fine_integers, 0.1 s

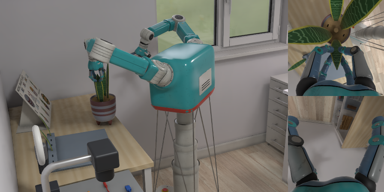R 418 -195 256, 35 9 -93, 89 27 37, 126, tips 0 -94 107, 94 0 109, 0 95 109, -95 0 109. L 401 263 304, 10 -25 -96, -36 -91 20, 20, tips 0 17 122, 16 0 122, 0 -16 122, -17 0 122. Base. Camera -779 1820 920, 47 -81 -35, -88 -48 -5
41800,-19500,25611,17155,23074,4242,12610,0,-9436,10746,9397,0,10937,0,9542,10868,-9543,0,10868,40128,26279,30402,28604,-5096,2135,2007,0,1697,12244,1649,0,12243,0,-1650,12212,-1653,0,12229,0,0,0

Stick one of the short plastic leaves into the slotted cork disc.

41801,-19500,25612,17155,23072,4244,12610,0,-9489,10761,9540,0,10841,0,9495,10876,-9488,0,10828,40137,26267,30410,28603,-5099,2138,3670,0,2497,12344,2616,0,12270,0,-2484,12289,-2586,0,12306,15,0,0
